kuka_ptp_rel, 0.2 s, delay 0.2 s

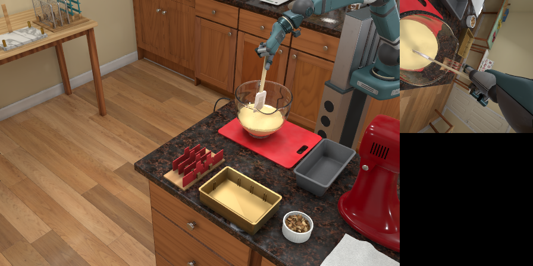R joints 98 27 70 29 -81, -69 -709 1251, -67 -51 -54, 71 -66 -25, 0, tips 66 95 79, 23 45 58, 5 45 53. Torso joints 642. Base. Camera 968 -1634 1915, -66 45 -60, 55 83 1

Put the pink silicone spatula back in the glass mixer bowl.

PTP_REL {A1 0.94, A2 -1.22, A3 4.67, A4 -3.80, A5 -1.78}
